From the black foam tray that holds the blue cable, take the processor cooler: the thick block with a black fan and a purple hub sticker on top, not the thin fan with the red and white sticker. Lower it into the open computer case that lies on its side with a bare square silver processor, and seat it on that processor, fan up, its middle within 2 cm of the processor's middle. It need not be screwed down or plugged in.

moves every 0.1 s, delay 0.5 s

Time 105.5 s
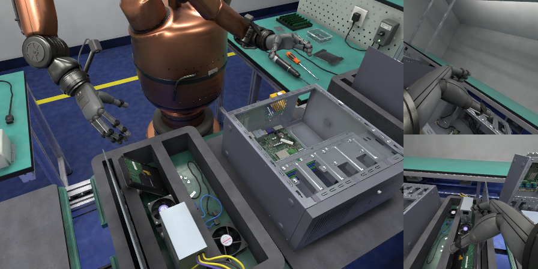C545 R458611374566573518521506402081t513490603i518589604m503590605r489590602e411518436 L561598432495500400405531505081t513510603i518411604m503411605r489410602e490560456

R512519493492495512500e507511489
R510519494493496510500e524505488
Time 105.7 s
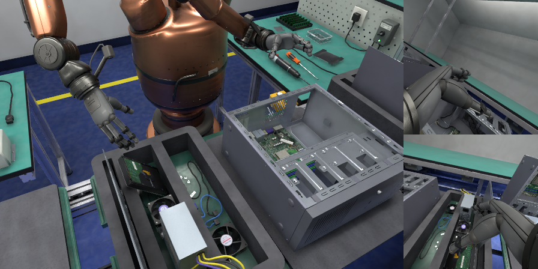C545 R461616373556580520525506403081t513490603i518589604m503590605r489590602e415518434 L561598432495500400405531505081t513510603i518411604m503411605r489410602e490560456

R509517493492496510500e540501488
R508518492490497510500e547502489
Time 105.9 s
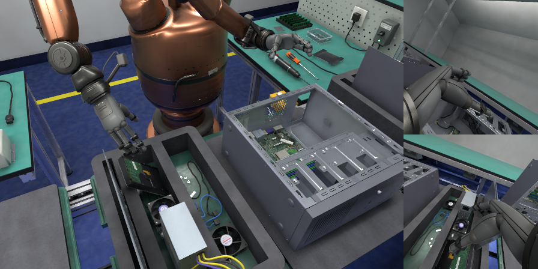C545 R465620372545587518529505404081t513490603i518589604m503590605r489590602e417520432 L561598432495500400405531505081t513510603i518411604m503411605r489410602e490560456

R507521490487497510500e553507488
R505522488485497509500e555513489
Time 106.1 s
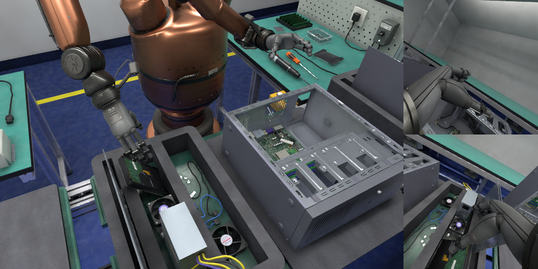C545 R467625370536592514532502405081t513490603i518589604m503590605r489590602e417523430 L561598432495500400405531505081t513510603i518411604m503411605r489410602e490560456

R503519486484497508500e551518491
R501516488486498506500e542519493
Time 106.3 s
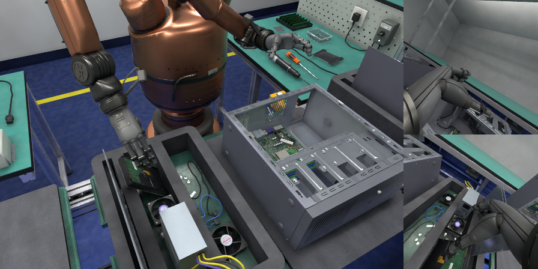C545 R469629369529595510535500406081t513490603i518589604m503590605r489590602e422524427 L561598432495500400405531505081t513510603i518411604m503411605r489410602e490560456

R500512491489498505500e530517495 L500499501
R500508494492499503500e519513497
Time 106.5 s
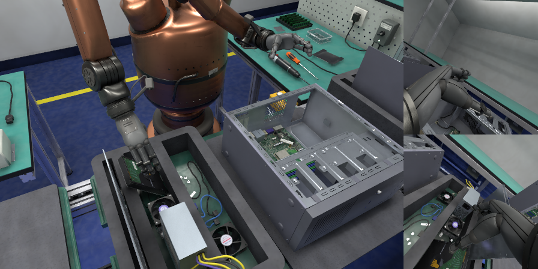C545 R470633367522597503537495407081t513490603i518589604m503590605r489590602e432525425 L561598432495500400405531505081t513510603i518411604m503411605r489410602e490560456

Re509507499
hold
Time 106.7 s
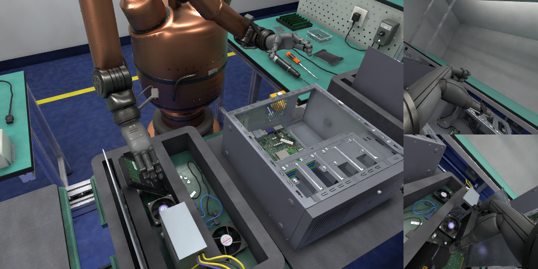C545 R471638364516598493540487409081t513490603i518589604m503590605r489590602e443527422 L561599432495500400405531505081t513510603i518411604m503411605r489410602e490560456

R499500501500500500500
hold
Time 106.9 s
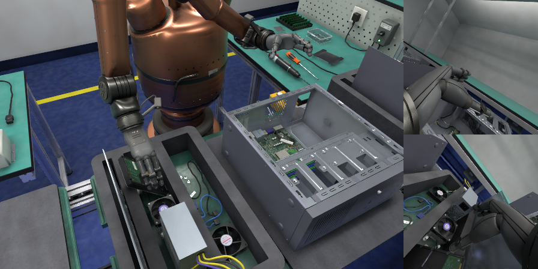C545 R471642361512598484542480412081t513490603i518589604m503590605r489590602e452531421 L561598432495500400405531505081t513510603i518411604m503411605r489410602e490560456

hold
R504513496501500501500e513514497
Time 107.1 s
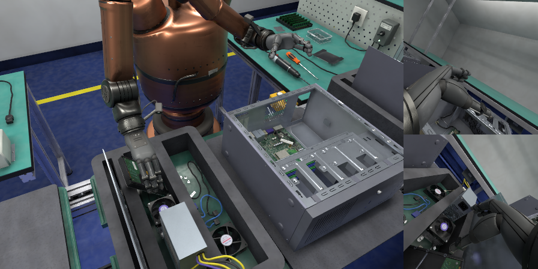C545 R471643360511597479543476413081t513490603i518589604m503590605r489590602e457534420 L561598433495501400405531505081t513510603i518411604m503411605r489410602e490560456

R509526491502500501500e524527495
R513535489503499501500e529537495
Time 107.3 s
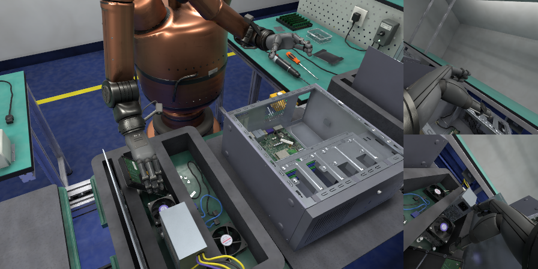C545 R471643360511597479543476413081t513490603i518589604m503590605r489590602e457535420 L561598433495500400405531505081t513510603i518411604m503411605r489410602e490560456

R513536488503499501500e526540496
R511533490502499502500
R508528493502499501500
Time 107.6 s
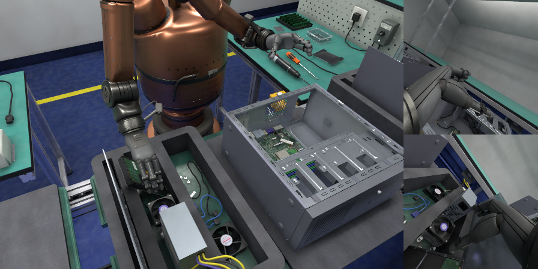C545 R471643360511597479543476413081t513490603i518589604m503590605r489590602e457535420 L561598433495500400405531505081t513510603i518411604m503411605r489410602e490560456

R504524496
R502522498t500505501i500495501m500494500r500494500
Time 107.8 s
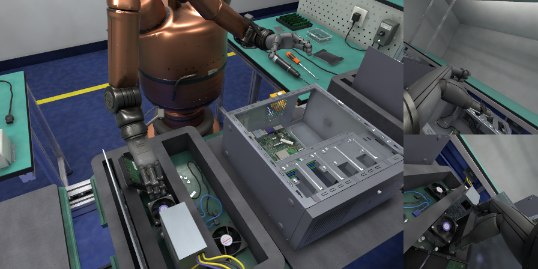C545 R473649358510597480543478413081t513490603i518589604m503590605r489590602e462541419 L561598433495500400405531505081t513510603i518411604m503411605r489410602e490560456

R501520500t500512501i500488501m500488500r500488500
R500517500i500487501m500488500r500488500
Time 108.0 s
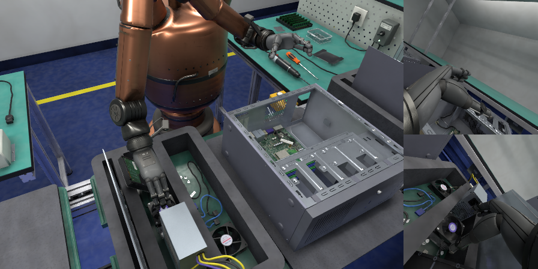C545 R475657355509598483544480412081t513490603i518589604m503590605r489590602e468549418 L561598432495501400405531505081t513510603i518411604m503411605r489410602e490560456

R500510500i500495500m500498500r500495500
R500504500t500513501i500494501m500497500 L501499501
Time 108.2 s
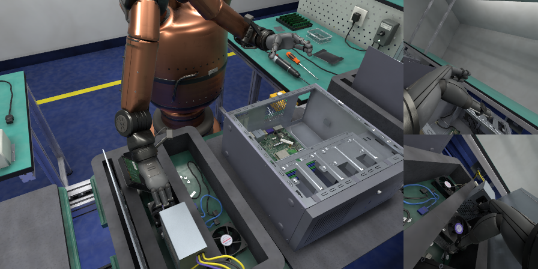C545 R477663354508598484545482413081t513490603i518589604m503590605r489590602e469556417 L561598433495500400405531505081t513510603i518411604m503411605r489410602e490560456

R500500500500500501500t501530498i500484500m500492499r500496500 L508499503
Rt503544493i499475499m500486499r500494500 L517499506
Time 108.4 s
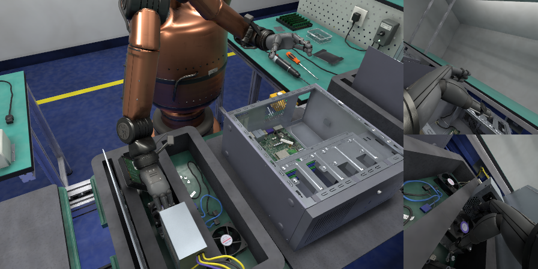C545 R478668353508598485545483412081t513491604i518588605m503588605r489589602e469561417 L561598433495500400405531505081t513510603i518411604m503411605r489410602e490560456

R501500499t503543492 L528498510
Rt503544491i499475498r500494500 L536497513
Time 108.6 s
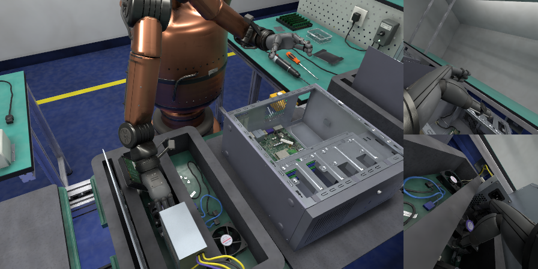C545 R478672353509598484545482413069t513498604i518579605m503580605r490580602e469564416 L561598433495500400405531505081t513510603i518411604m503411605r489410602e490560456

R501500499r500493500 L541497514
R501498499 L542497515e532527493
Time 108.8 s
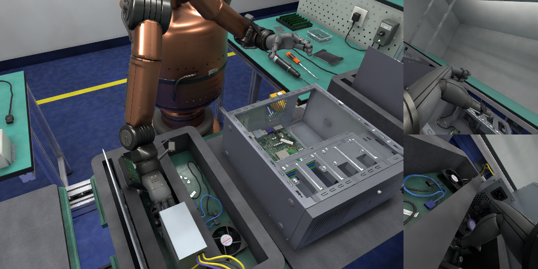C545 R478673353508598484545482412068t513499604i518579605m503580605r489580602e469565416 L562598433495500400405531505081t513510603i518411604m503411605r489410602e490560456

R500489499 L542497515e532529496
R499476501 L541497515
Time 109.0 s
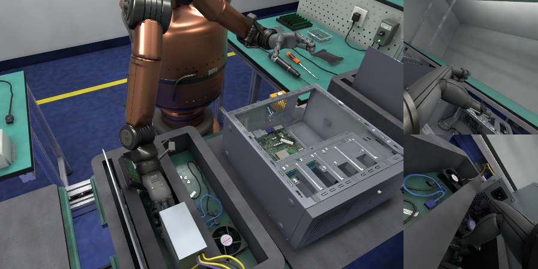C545 R478672353508599485545483412065t513500604i518578605m503578605r489579602e470565417 L565598434495500400405531505081t513510603i518411604m503411605r489410602e493561455

R498461502 L542496516
R499451504 L541496516
